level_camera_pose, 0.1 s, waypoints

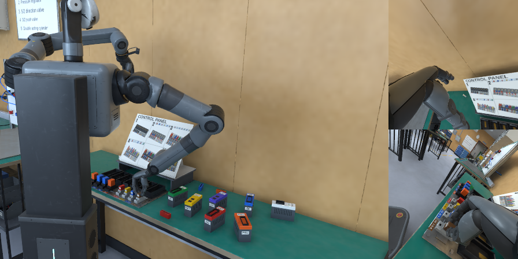R -231 643 1312, -6 100 -1, -85 -4 53, 8, tips 17 32 123, 24 56 124, 6 55 124, -13 42 57. L -343 143 1612, 0 100 0, -4 0 -100, 96, tips 17 13 122, 29 -106 123, 6 -107 125, -18 -107 121. Base. Camera 694, 1 24 97, 100 -4 0
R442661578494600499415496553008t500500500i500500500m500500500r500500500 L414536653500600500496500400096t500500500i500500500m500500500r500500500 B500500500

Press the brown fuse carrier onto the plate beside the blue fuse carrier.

R442662578494600499415496553000t501504499i500498499m500498499r500499500
